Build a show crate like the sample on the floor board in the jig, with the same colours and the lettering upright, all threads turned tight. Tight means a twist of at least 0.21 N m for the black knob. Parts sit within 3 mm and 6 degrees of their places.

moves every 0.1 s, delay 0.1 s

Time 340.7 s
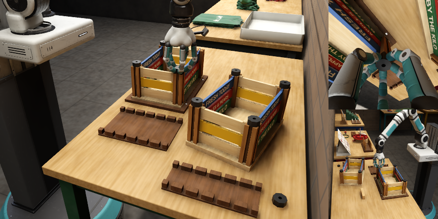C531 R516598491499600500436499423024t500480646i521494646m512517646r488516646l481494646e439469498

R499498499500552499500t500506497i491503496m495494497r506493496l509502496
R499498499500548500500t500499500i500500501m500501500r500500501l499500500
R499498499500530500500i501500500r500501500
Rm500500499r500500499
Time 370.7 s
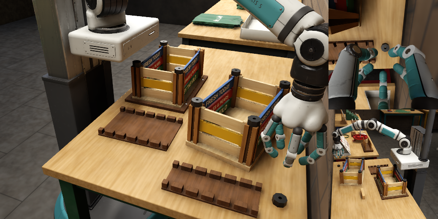C531 R573609377500600501521501402046t500469646i529490647m518525646r482525647l471491646e509510447

R499544492
R499533497
R499519499
R499508500
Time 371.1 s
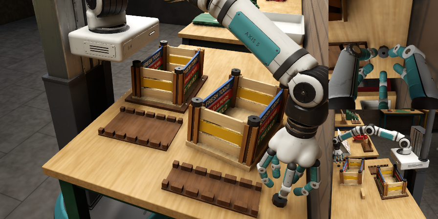C531 R573624374500600500521500402046t500469646i529490647m518525646r482525647l471491646e510521444

hold
hold
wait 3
R500498502
R500498503
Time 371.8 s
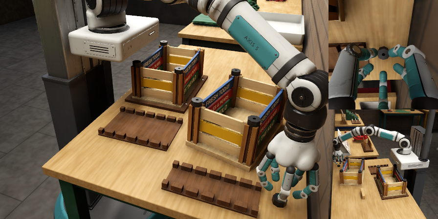C531 R573625374500600500521500402046t500469646i529490647m518525646r482525647l471491646e510521444

hold
hold
hold
R499506500
R499514500
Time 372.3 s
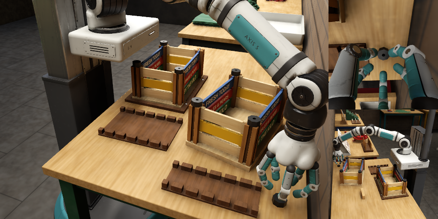C531 R573625374500600500521500402046t500469646i529490647m518525646r482525647l471491646e510522444

R499519501
R500518501t500501501i497501500r501498500l501500501
R499514501t500504501i494502500m497497501r503496500l504501501
R499510501t500508500m495494500r503496500l508502500
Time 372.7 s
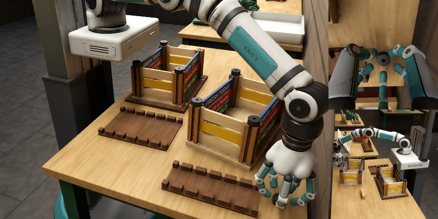C531 R573633374500600500521500402044t500470647i527491647m518525646r483524647l471491647e511527443

Rt500506500i494502500m494492500r503496500l506502500
R499501501t500506500i495502500m497495500r503495500l506502500
Rt500504500m498496500r503495500l504501500
Rt500505498i494502497m497496497r504495497l507502497
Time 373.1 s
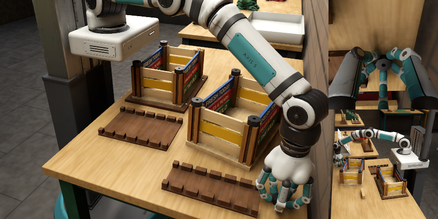C531 R573635374500600500521500402031t500476647i522493647m513519647r486520647l478493647e511528443

R499497501t500505497i492502496m496494496r504495496l507503496
R499489501i493502496l506502496
R499479501i494502497m497496498r503496498l505502497
R499464504t500505498i492503496m496494497r504494497l508502497
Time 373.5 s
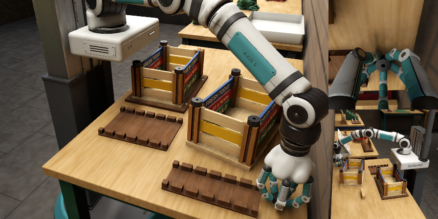C531 R573632374500600500521500402028t500478646i520493646m513518646r487519646l480493646e511525444

R498451507t500507497i490504495m495492496r505492496l510503496
R498446512i489504495m494491495r506490495l511503495
R496448518t500508496i489504494l511503494
R495452526
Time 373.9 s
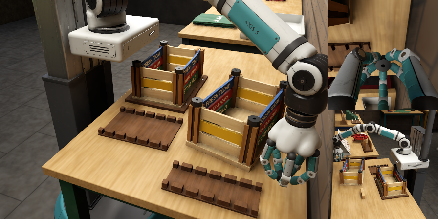C531 R572612378500600500520499402027t500478646i520493646m512517646r487518646l480494646e508506449

R494456533i489504494m494491495
R493464540t500508496i488505494m493490494r507490494l512504494
R491472546
R491481550501498500500
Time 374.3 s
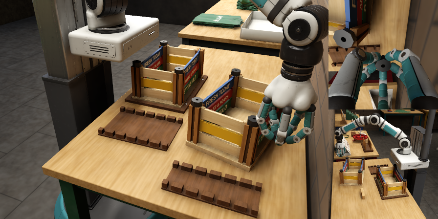C531 R570595393500600499521499402027t500479646i520494646m512517646r487518646l480494646e503486460

R491488549501496500500r507489494
R491494546501490501500
R492498543500484501500
R492499541500482500500
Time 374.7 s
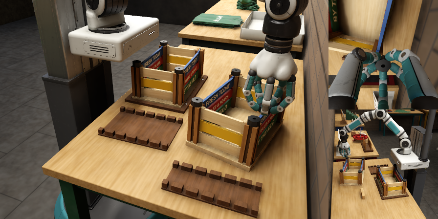C531 R566590414500600500531500405027t500479646i520494646m512517646r487518646l480494646e498475472

R492499540501481500500
R492499540501481500500
R492499541501481500500
R492499541500481500500
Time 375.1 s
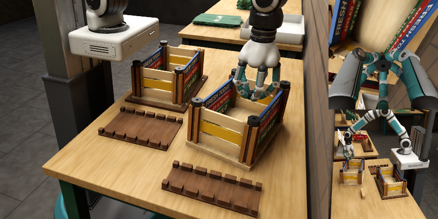C531 R563591432500600500557500418027t500479646i520494646m512517646r487518646l480494646e494468481

R492499540500482500500
R492499540501482500500
R492499540501481500500
R492499540500481500500
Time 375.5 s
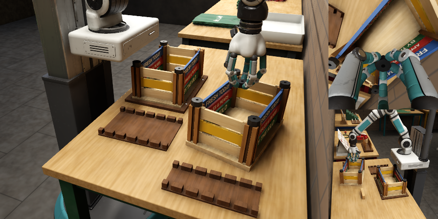C531 R559590450500600500578500437027t500479646i520494646m512517646r487518646l480494646e489463489

R492499540500482500500
R492499540501482500500
R492500540501481500500
R492500540500481500500
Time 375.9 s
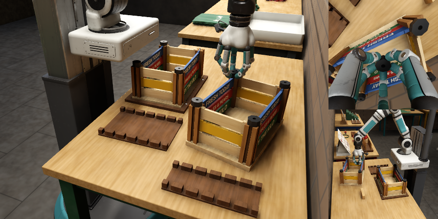C531 R556590468500600500593500462027t500479646i520494646m512517646r487518646l480494646e485460497

R492499540500482500500
R491499540501482500500
R491499540501481500500
R492499540501481500500
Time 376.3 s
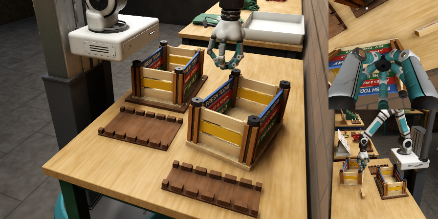C531 R553591486500600500599500490027t500479646i520494646m512517646r487518646l480494646e480457503

R492499540501482500500
R492499540500482500500
R492499539500481500500
R491499539501481501500
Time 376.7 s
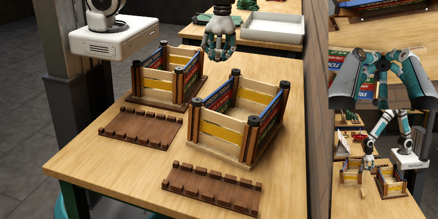C531 R550590504500600499598500518027t500479646i520494646m512517646r487518646l480494646e477456508

R492499539501482500500
R492499540501482500500
R492499540501481500500
R492500540501481500500i488505493m494489494
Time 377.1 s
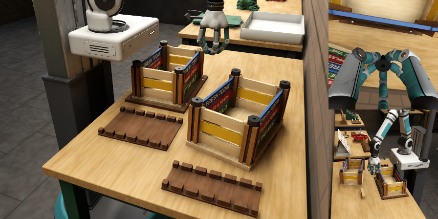C531 R547591522500600500589500545027t500479646i520494646m512517646r487518646l480494646e475456512

R492500540501482500500
R492501539500482500500
R492502539500481500500
R492503538501482500500
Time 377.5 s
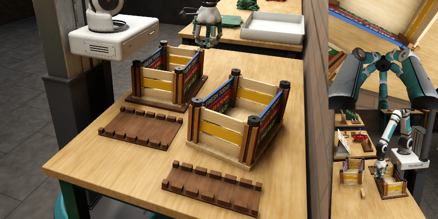C531 R543591539500600499573501568027t500479646i520494646m512517646r487518646l480494646e476456517

R493504534501484500500
R495505524501489500500
R497506514501490500500
R498504506501479500500
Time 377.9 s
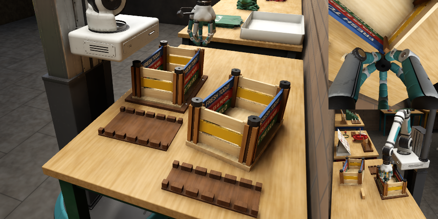C531 R541593553500600499557500582027t500479646i520494646m512517646r487518646l480494646e478457521

R499501501501468500500
R499499499500476500500
R499499499500491500500
hold
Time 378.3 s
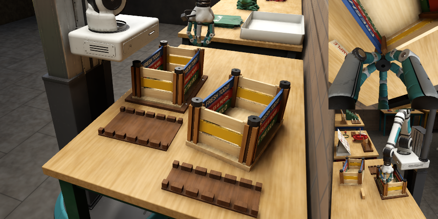C531 R541594554500600500525500597027t500479646i520494646m512517646r487518646l480494646e478457522

hold
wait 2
R499499498
R499499497
hold
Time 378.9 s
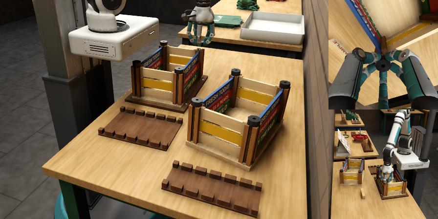C531 R541594553500600500526500597027t500479646i520494646m512517646r487518646l480494646e478457521

hold
hold
R499500499500482500500
R499500499500463500500
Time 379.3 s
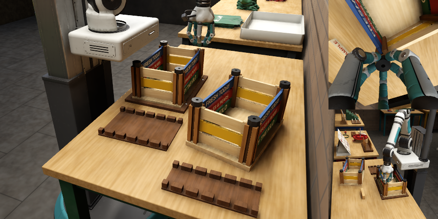C531 R541594553500600500515500599027t500479646i520494646m512517646r487518646l480494646e478457521

R499499500500456500500
R499499500500459500500
R499499499500475500500
hold
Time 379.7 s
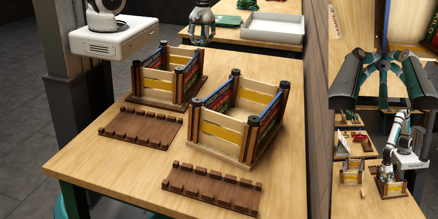C531 R541594553500600500461500592027t500479646i520494646m512517646r487518646l480494646e478458521

R499499499500499500500
hold
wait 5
R499502499
R499506499500500499500
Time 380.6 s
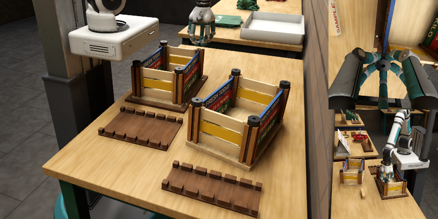C531 R541595553500600500461500592027t500479646i520494646m512517646r487518646l480494646e479458522

R499507499
R499505500
R499504500
R499503499
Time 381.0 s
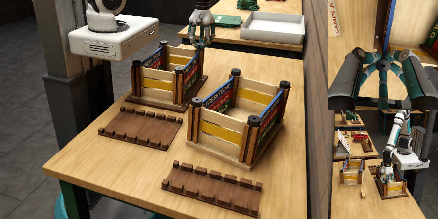C531 R541598553500600500461500592027t500479646i520494646m512517646r487518646l480494646e480458523

hold
hold
R499500499499521500500
R498500499500542500500
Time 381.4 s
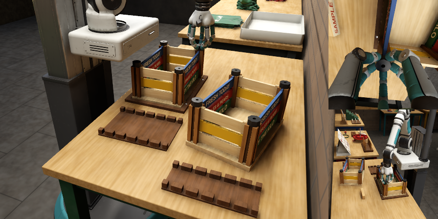C531 R541598553500600499472501596027t500479646i519494646m512517645r487518646l480494646e481458523

R498500499500550500500t500508496i488506494r507488493l513503493
R498500499500551500500
R498500500500551500500
R498500500500551500500
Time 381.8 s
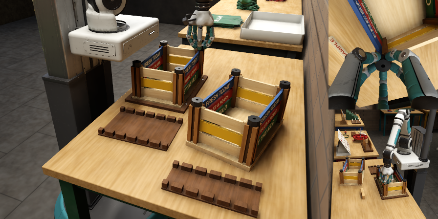C531 R541598553500600499538501593027t500479646i519494646m512517645r487518646l480494646e481458523

R498500500500551499500
R498500500500551499500
R499500500500550500500
R499500500501550500500
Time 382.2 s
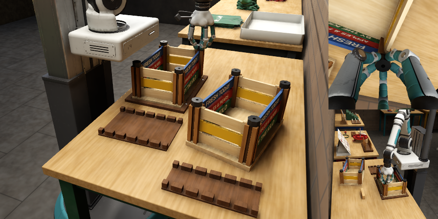C531 R541598553500600499591500540027t500479646i519494646m512517645r487518646l480494646e481459523

R499500500501551499500
R499500500500553499500
R499500500500553500500
R499500500500553500500
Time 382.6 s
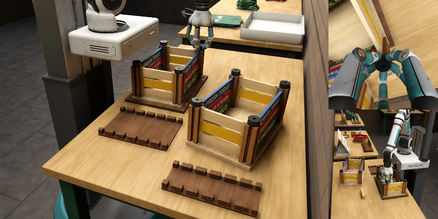C531 R541598554500600499593499464027t500479646i519494646m512517645r487518646l480494646e481459523

R499500500500553500500
R500500500500553499500
R500500500500554499500
R500500500501554499500
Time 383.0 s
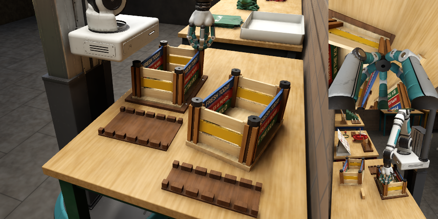C531 R541598554500600499529499404027t500479646i519494646m512517645r487518646l480494646e481459523

R500500500501553499500i488506493m493488493
R500500499500553500500
R500500499500553500500
R500500499500553499500t500509496l514504493
